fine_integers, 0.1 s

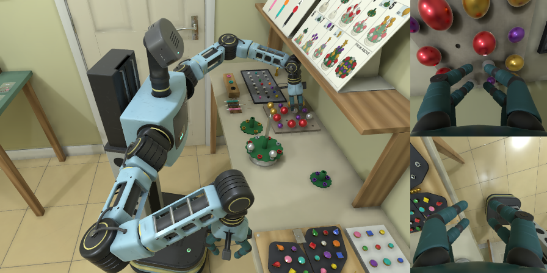R 336 -421 939, 0 -1 -100, -100 -1 0, 36, tips 19 -26 131, 19 26 131, -19 26 131, -19 -26 131. L 584 386 850, 25 -1 -97, -3 100 -2, 18, tips 19 17 131, 19 -17 131, -19 -17 131, -19 17 131. Base. Camera 340 -765 1601, -13 74 -65, 99 17 0
33587,-42142,93922,22319,-22021,17,3575,1857,-2579,13089,1857,2616,13101,-1857,2582,13095,-1857,-2583,13075,58431,38606,85035,-462,28904,-183,1783,1857,1691,13135,1857,-1712,13102,-1857,-1709,13131,-1857,1650,13104,0,0,0

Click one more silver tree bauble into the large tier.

33557,-42168,93934,22322,-22023,1,3599,1857,-2571,13090,1857,2601,13100,-1857,2554,13105,-1857,-2566,13086,58666,40655,84842,-3794,30165,124,1744,1853,1678,13131,1857,-1727,13132,-1857,-1772,13165,-1857,1615,13110,1,8,-2
